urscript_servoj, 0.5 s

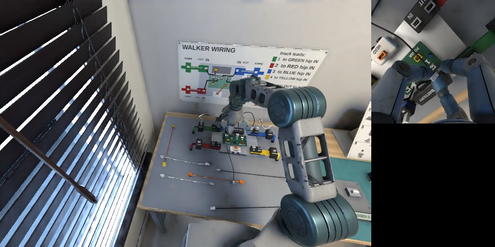R joints 40 -62 44 80 0 55 20, 620 72 117, 0 0 -100, 100 5 0, 3, tips 0 -13 156, 30 0 157, 0 8 156, -102 0 153. Torso joints 579. Base. Camera 17 178 807, 65 13 -75, 19 -98 0
servoj([0.6955, -1.0856, 0.7739, 1.3954, -0.0011, 0.9674, 0.3443])
rq_move(251)
set_thumb([0.000, -0.013, 0.156])
set_index([0.030, 0.000, 0.157])
set_middle([0.000, 0.008, 0.156])
set_ring([-0.102, 0.000, 0.153])
set_torso([0.579])
set_base([0.000, 0.000, 0.0000])

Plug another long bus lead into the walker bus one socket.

servoj([0.7491, -1.1794, 0.6360, 1.5297, -0.0006, 0.9702, 0.3841])
rq_move(255)
set_thumb([0.000, 0.006, 0.144])
set_middle([0.000, -0.023, 0.132])
set_base([0.000, 0.000, -0.0001])
